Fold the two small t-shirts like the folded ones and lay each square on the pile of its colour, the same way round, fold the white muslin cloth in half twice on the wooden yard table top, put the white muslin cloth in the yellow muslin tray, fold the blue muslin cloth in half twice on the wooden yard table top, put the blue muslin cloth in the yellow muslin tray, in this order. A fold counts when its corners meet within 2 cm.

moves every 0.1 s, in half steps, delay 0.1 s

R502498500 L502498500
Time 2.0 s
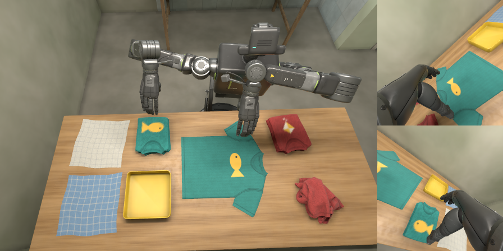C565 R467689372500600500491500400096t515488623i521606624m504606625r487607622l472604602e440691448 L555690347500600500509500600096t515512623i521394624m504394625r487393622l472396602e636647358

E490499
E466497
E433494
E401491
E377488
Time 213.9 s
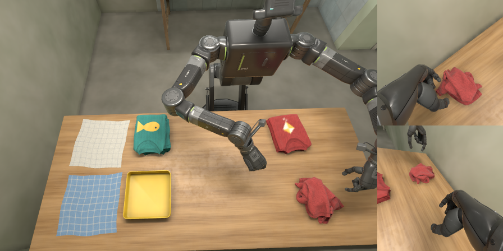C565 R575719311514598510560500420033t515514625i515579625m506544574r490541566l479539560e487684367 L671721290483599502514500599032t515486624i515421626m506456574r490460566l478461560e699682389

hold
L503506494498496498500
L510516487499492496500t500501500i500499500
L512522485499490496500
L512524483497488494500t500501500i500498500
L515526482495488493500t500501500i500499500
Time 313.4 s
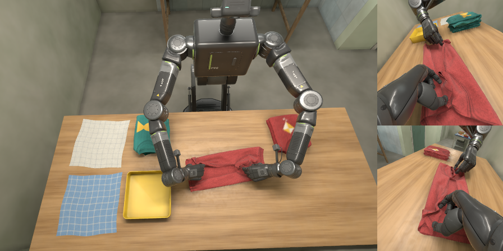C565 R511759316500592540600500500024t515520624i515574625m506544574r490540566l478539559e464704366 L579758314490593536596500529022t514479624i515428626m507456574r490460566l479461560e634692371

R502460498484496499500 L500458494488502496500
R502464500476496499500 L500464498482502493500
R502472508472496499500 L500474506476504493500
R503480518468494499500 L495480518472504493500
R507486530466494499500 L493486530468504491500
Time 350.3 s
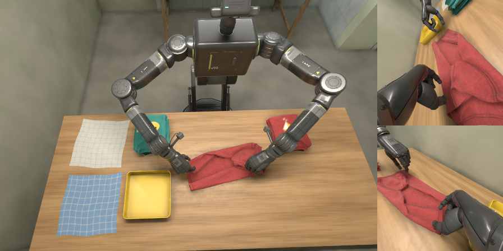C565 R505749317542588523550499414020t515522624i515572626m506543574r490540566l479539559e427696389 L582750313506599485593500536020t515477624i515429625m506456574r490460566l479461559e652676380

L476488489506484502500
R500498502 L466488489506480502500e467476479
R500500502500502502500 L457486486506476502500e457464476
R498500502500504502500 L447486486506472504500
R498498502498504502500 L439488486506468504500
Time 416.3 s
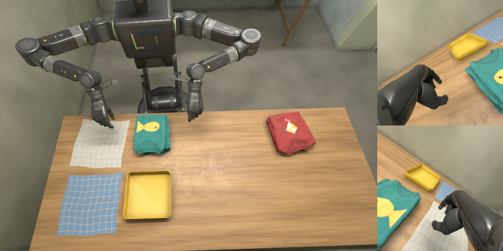C565 R404722362515598488509486401021t516522625i515572626m507543574r490540566l479539559e326669425 L499722371487598485491514599020t515478625i515428625m507457575r490460566l479461560e575675443

B493440497
B494443497
B494446497
B494449497
B494452497
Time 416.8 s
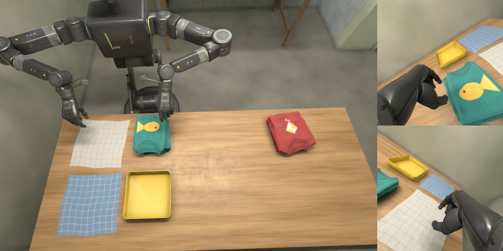C565 R371722363515598487508486401021t516522625i515572626m507543574r490540566l479539559e293669427 L466722371487598485492514599020t515478625i515428625m507457575r490460566l479461560e542675443

B495456498
B495460498
B496463498
B496467498
B497472499
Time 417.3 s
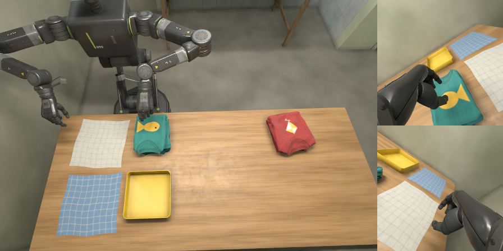C565 R348722365515598487507486401021t516522625i515572626m507543574r490540566l479539559e269669430 L442722371487598485493514599020t515478625i515428625m507457575r490460566l479461560e518675443

B497476499
B498479499
B498484499
B499489499
B499494500
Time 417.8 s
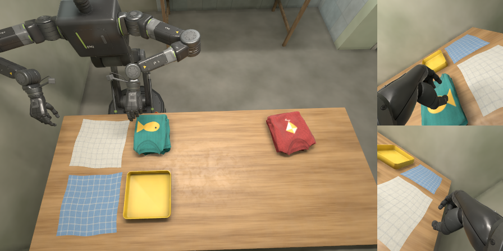C565 R336722366515598487506486401021t516522625i515572626m507543574r490540566l479539559e256669431 L430722372487598485494514599020t515478625i515428625m507457575r490460566l479461560e505675443

hold
hold
hold
hold
hold
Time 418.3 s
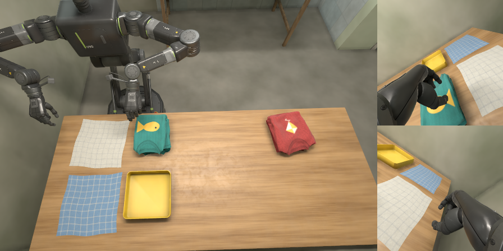C565 R335722366515598487506486401021t516522625i515572626m507543574r490540566l479539559e255669431 L430723372487598485494514599020t515478625i515428625m507457575r490460566l479461560e504675443

R504506496502502502500 L486504493502500498500
R511516489 L473512482504502496500
R513522485504502504500 L468516476504502496500
R513522483504502504500t500501500i500499500 L466518473504502496500t500499500
R513524485504504504500 L464518473504502496500i500501500
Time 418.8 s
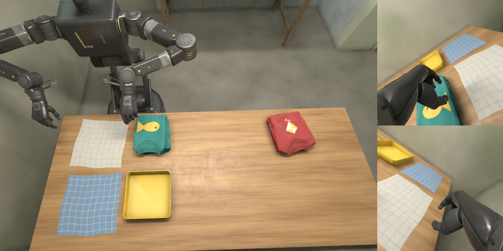C565 R337726363513599489505488401021t516522625i515572626m507543574r490540566l479539559e258670427 L425725368489599488495511599020t515478625i515428625m507457575r490460566l479461560e500675437

R515526485504504506500 L462520473504502496500i500499500
R515528483504504506500 L460524471504502496500i500501500
R515532483504504504500 L460528471504502494500
R515538483504504504500 L462534471504504494500e457506459
R513540485504504504500 L466536471502504496500e460508465
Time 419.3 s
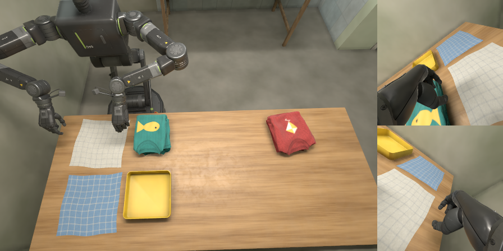C565 R341734358508599493502493400020t516522625i515571626m507543574r490540566l479539559e264671419 L415732360493600493497507600019t515477625i515429625m507457575r490460566l479461560e490677425

R511542487504504504500 L474542476502504496500
R509548491504504504500e524516478 L481548483502504498500
R507552492502504502500e524518480 L487554483500504498500
R506556494502504502500 L491562485500504498500
R504554494502506502500 L493566487500504498500
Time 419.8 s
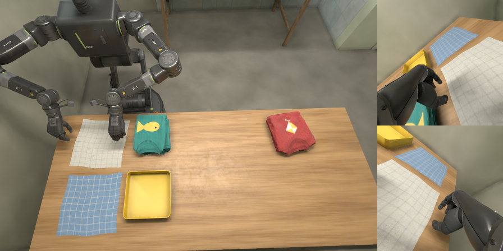C565 R343748355504600496499496400020t516523625i515571626m507543574r490540566l479539559e271675413 L409746354496600496501504600019t515477625i515429625m507457575r490460566l479461560e481682418

R504552496 L495564490500504500500e484530493
R502540498 L496548494
R502530500500502500500 L498534498498502500500
R502520502 L498524502
R500516502 L502516502
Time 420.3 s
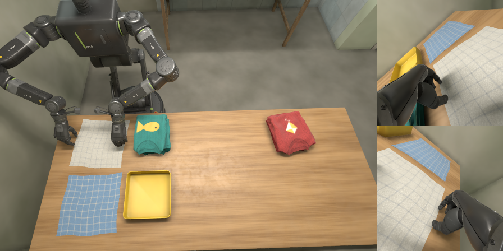C565 R344760354504600497496498400020t516523625i515571626m507543574r490540566l479539559e275682410 L408760352496600496504504600019t515477625i515429625m507457575r490460567l479461560e477689416

R500512500 L502510502
R500510502 L500508500
R502506502 L500508502
R502506502 L500506502
R500504502 L502504502
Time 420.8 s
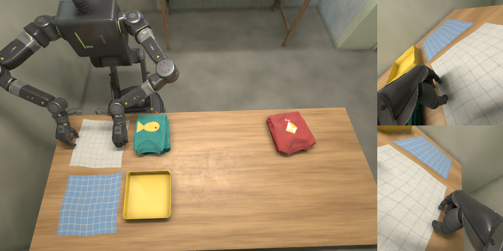C565 R344763354504600497496497400020t515522625i515571626m507543574r490540566l479539559e276684409 L408763352496600496504504600019t515477625i515429625m507457575r490460567l479461560e477692416

R500504502 L502504502
hold
R500506502 L502506500
hold
Rt500501500
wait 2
R498504500 L502504502
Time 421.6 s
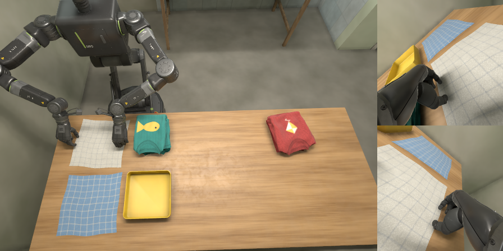C565 R344763354504600498496498400019t515523625i515571626m507543574r490540566l479539559e276685409 L407763352496600496504504600019t515477624i515429625m507457575r490460567l479461560e477692416

R498502500t500500499 L502502502
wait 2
Lt500500499
R500500502
Rt500501501i500496500 Lt500497500i500502500
Rt500503501 Lt500498500m500500499r500500499
Lt501493499i501506499m500500498r500500498l500500498
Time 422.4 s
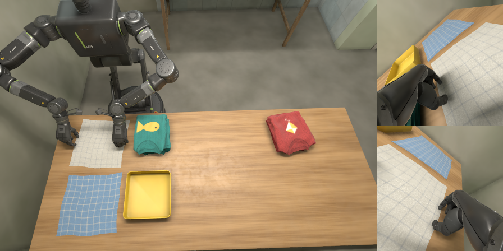C565 R344763354504600497496498400019t515523624i515569626m507543574r490540566l479539559e276685409 L407763352496600496504504600018t515476624i515430625m507457575r490460566l479461560e477692416

Rt500504500i500495499r500500499 Lt500498500i500502500m499500500r500500499l499500500
Rt500503500i499500500r500501500 Lt500498500i500503500l499500500
Rr500501500 Lt500502501i499499501m500500501r500500501l500500501
Rt500503500i500499500r500500501 Lt500499500i500502499
Rt500504499i500496499r500499500 Lt500494499i500507498m500500498r500500498l501500498
Rt500508498i501491498m500500498r500500498l500501499 Lt500501500i499500500m500499500r500500501l501500500
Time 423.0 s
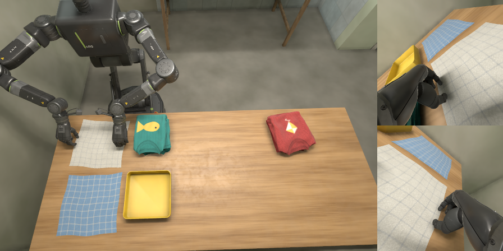C565 R344763354504600498496498400014t515526625i515566625m507543574r490540566l479539559e276685409 L408763352496600496504504600012t515473624i516434625m506457574r490460566l478461559e477692416

Rt500502500i500499500m499500500r500500499l500500501 Lt500498500i500502500r500499500
Rt500504499i500497499m499500500l501500500 Lt501495499i501505499m500500498r500499498l500500499
Rt500498501i500504501m500500502r500500501l500500501 Lt501492498i502510497m500500497r500500497l500500497
Ri500503501m500500501 Lt499503501i499497501m500500501r500501501l500500501
Rt500497501 Lt499501501i499498501m500500502r500500502l500500501
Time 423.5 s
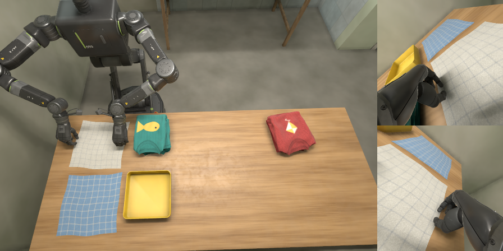C565 R344763354504600497496497400007t515531624i516563625m506543574r490540566l479539559e276685409 L408763352496600496504504600001t516466622i517443623m506456571r490460563l479461557e477692416

Rt500500501i500499500 Lt499504502i499495502m500500503l500500502
Rt500502500i500496499 Lt500502501i500499500r500500501
Rt500500501i500498500 Lt500497499i500505499m500500499r500500499l500500499
R500502502t500503499i500497499 Lt500501500i499500500m499500500r500500501l501500500
Rt500501500i500500501 Lt500497499i500503499m500500499r500500499l501500499
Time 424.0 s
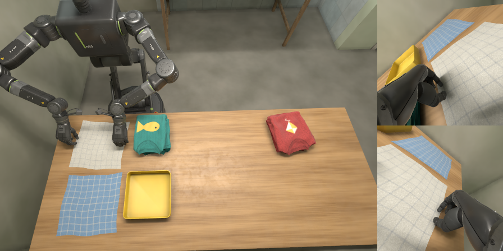C565 R344763354504600497496497400006t515531624i516562625m506543574r490540566l478539560e276685409 L408763352496600496504504600003t516467623i516440624m506456573r490460565l478461559e477692416

Rt500502500i500498500 Lt500500501i500500501m500500501r500500501l500500501
Rt500506499i500495499m500500498r500500498l501500498 Li500501500
Rt499500500i500498499m500501500r500500501l501500500 Lt500496499i501505499m500500498r500500498l500500499
Rt500503499i501495499m500500499r500500499l501500499 Lt499499501i500502501m500500501r500500501l500500501
Rt500499501i500501501m500500501r500500501l500500501 Lt500499500i500501500m500500501r499500500l501500500
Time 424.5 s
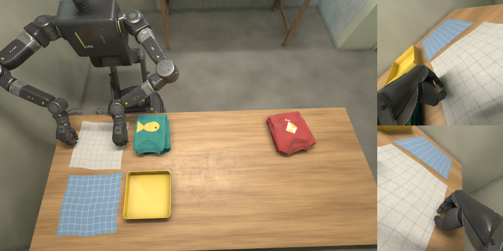C565 R344763354504600497496497400001t515535624i516558624m506544574r490540566l479539559e276685409 L408763352496600496504504600000t516464623i516442624m506456573r490460565l479461559e477692416

Rt500501500i500501500 Lt499502501i499498501r500500501l500500501
Rt500506499i500496499m500500499r500500499l500500499 Lt500499500i500502499
Rt500499500i500501500m500500501r500500501l500500501 Lt499500501i500501501
Rt500502500i500498500m500500499r500500499l500500499 Lt500499500i500502500m500500499
Rt499498501i499502501m500500501r500500501l500500501 Lt500494498i501506498m500500497r500500498l501500498
Rt500499500i499500500 Lt499500500i500499500m499500500r500500501l501500500
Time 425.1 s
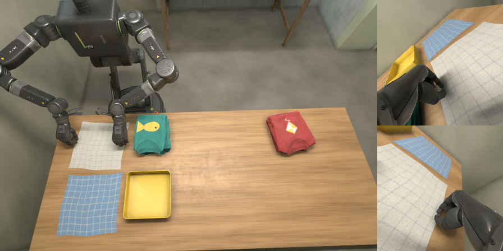C565 R344763354504600497496497400000t516538623i516557625m506544574r490540566l479539559e276685409 L408763352496600496504504600000t515464624i516443626m506456574r490460566l478461560e477692416

Rt500505499i501495499m500500498r500500498l500500498 L500500500t500500501i500499501m500500501r500500501
Rt500498500i500501500m500500501r500500501l501500500 Lt500500501i500501500m500500501r500500501
Rt500502500i501497499m500500499r500500499 Lt500501501i500500501m500500501
Rt500505499i501494498m500500497r500501498l500501498 Lt500498499i500503499m500500499
Rt500508498i501492497m500500497r500500497l500500497 Lt500499500i500501500m500500501
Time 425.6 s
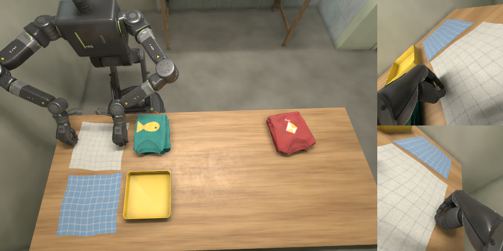C565 R344763354504600497496497400000t516540623i517554624m506544573r490540565l479539559e276685409 L408763351496600496504504600000t515461624i516445626m506456574r490460566l479461560e477692416

Rm500500497r500500497l501500497 Lt500497501i501505500
Rt499497502i499504502m500500503r500500503l500499503 Lm500500501
Rt499500501i499501502 Lt500496500i501505499
Rt499501501i500499501r500500503l500500503 Lt500494499i501506498
Rt500503501i501495500 Li500502499
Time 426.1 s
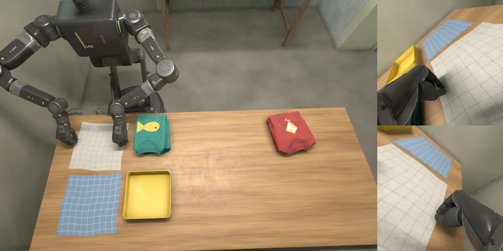C565 R344763354504600497496497400000t516541624i516555626m506544573r490540566l479539560e276685409 L408763352496600496504504600000t515459625i517448626m506456575r490460566l479461560e477692416

Ri501495499 Lt500493497i500506498m500500498r500500499l500500499
Rt500505500i501494499 Lt501489495i502511496m500500497r500500497l500500498
Rt500504499i501496499 Lt501488495i502514495m500500497l501500497
Rt500507497i501491497m500500499r500500499l500500499 Li502513495m500500497r500500497
Rt501511495i502486495m500500497r500500497l500500497 Lm500500497r500500497l501500497
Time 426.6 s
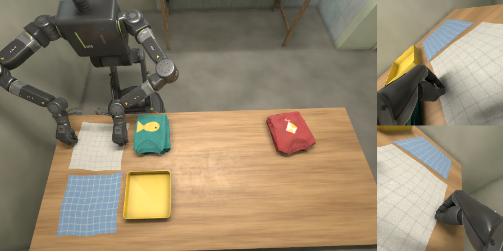C565 R344763354504600497496497400000t515542625i517554626m506544574r490540566l479539560e276685409 L408763352496600496504504600000t515458624i516448626m506456572r490460563l479461557e477692416

Rt501513495i502485495l501500497 Lm500500497r500500497
Rm500500497r500500497 Lm500500497r500500497l500500498
Rm500500497r500500497l501501497 Lm500500497r500500497l500500498
Rm500500497 Lm500500497l500500498
Rm500500497r500500497l500500498 Lm500500497r499499498l500499498
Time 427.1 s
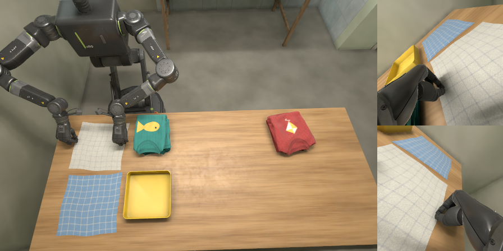C565 R344763354504600497496497400000t515542625i516552626m506544569r490540561l479540555e276685409 L408763351496600496504504600000t515458624i517448626m506456567r491460559l479461554e477692416

Rm500500497r500500497l500500498 Lm500500497r499499498
Rm500500497l500500498 Lm500499498l500499499
Rm500500497r499501497l500501498 Lm500499498r500499499l500499499
Rm500500497 Ll500499499
Rm500501498l500501499 Lr500498499l500499499
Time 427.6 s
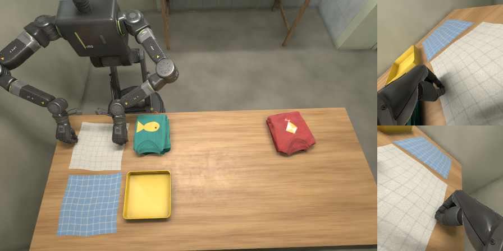C565 R344763354504600497496497400000t515542625i517552626m506544564r490541557l479540552e276685409 L408763352496600496504504600000t515458624i517448626m506455563r490459557l479459551e477692416

Rr500501499l500501499
Rr500502499 Ll500499500
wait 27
Rt501510497i502490497m500500499 Lt501491497i502509497r500499499
Rt501512496i502488496 Lt501489496i502511496
Rt501513495i502487495 Lt501488496i502512496
Li502513495
hold
hold
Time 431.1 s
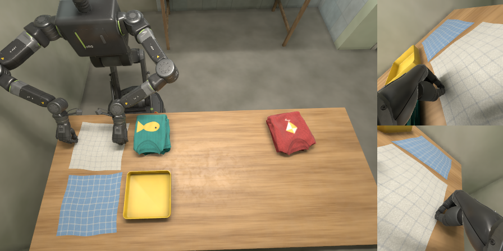C565 R344763354504600497496497400000t515542625i516552626m506545562r490543556l478541551e276685409 L407763351496600496504504600000t515458624i517449626m506455563r490457556l478458551e477692416

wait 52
R500496502 L502494502
R500486502 L502486502
R500474500 L500474502
R500466502e496478502 L500466502
R500470504 L500468504
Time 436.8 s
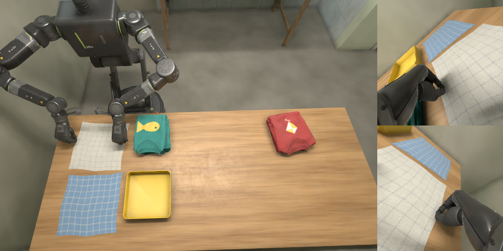C565 R344760353504600497496497400000t515542625i516552626m506545562r490543556l478541551e275684409 L408760351496600496504504600000t515458624i517449626m506455563r490457556l478458551e477691416

R500478502 L500476502
R500488502t501509497i502491497m500501500r500501499l500501499 L500488502t501495498i500505498
Rt500504498i501495498m500500502r500500501l500500501 Lt501496498i500504498m500500502r500501502l501501501
Ri501496498m500499504r500499503l501499503 Lm500501503r500502503l501501502
R502496500m500499505r500498504 Li501504499m500501504r500502503l501501503
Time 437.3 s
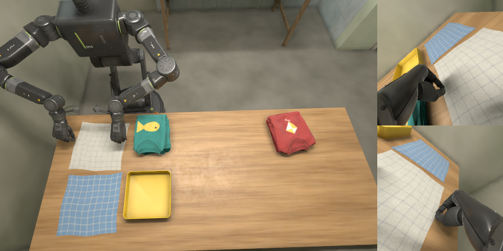C565 R344756354504600497496497400000t515542625i517552626m506545563r490543556l478542551e275681410 L408756352496600496504504600000t515459624i517448625m506455564r490457557l478459551e478689416

Ri501495499r500499503l501499502 Lr500501502
Ri501495499l500499501 Lm500500502r500500502l500501502
Rm500500501
R502498502l500500501 Lt500496499m500500501
Rt500505498
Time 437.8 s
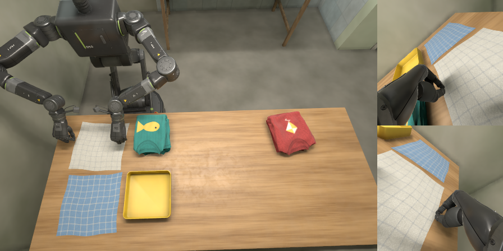C565 R344756354504600497496497400000t515541624i517551626m506544568r490541560l478540554e275680410 L408756352496600496504504600000t515459624i517448626m506456567r490458560l478460555e478689416

Rt500505498i500497499
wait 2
Rt501504498i501499499m500500501r500500501 Lt500497499i500503499m500500501r500500501
R500498500t500501499i500502500m500499503r500500502l500500502 L500498500t500500499i500500499m500500503r500500502l501500502
R500498496t500494500i499512502m500499505r500498504l501498503 L500500498502500500500t500507499i499493500m500500505r500501505l501501503
R502500496t500497500i499507501m500500505l501499503 L500500496t500504500i499495501m500500505l501502503
R502500496502500500500t500494500i499511501r500499503l501499503 L500500496t500508500i499491500r500501503l500501502e492492493
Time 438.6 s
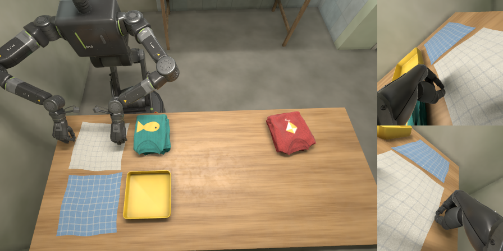C565 R344756353504600497496497400000t515537624i517554626m506543572r490540563l479539557e275681410 L408756351496600497504503600000t514462623i517445626m506456572r490459564l479461557e478689416

R500500496t500499500i499504500r500500502 L500500496502500500500t500504501i499496500l500500502e492492493
R500500494t500494500i498510500l500500501 L500500494t500509500i499492499
R502500494502500500500t500501500i499503499 L500500494502500500500t500503500i499497500
R502502494t500496500i499508499 L500502494t501506500i500493500
R502502494t501500500i500501499 L500502494502500500500t501502500i500497500
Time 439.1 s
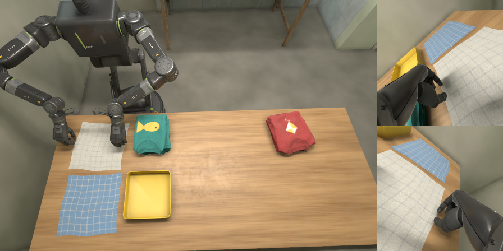C565 R344757351503600499496499400004t515533624i516560626m506544574r490540566l479539559e276681409 L408757349496600499504502600009t514471624i515436626m506456574r490460566l479461560e476688415

R500504494502500500500t500494500i499506499 L500504496t501507500i500492500
R500504496t500498500i499502499 L500504496502500500500t500502500i499497500
R500504498t500493500i499508500 L500504498t500507500i500493500
R500506500t500490500i500511500 L500504500i500495500
R500506500 L500506500
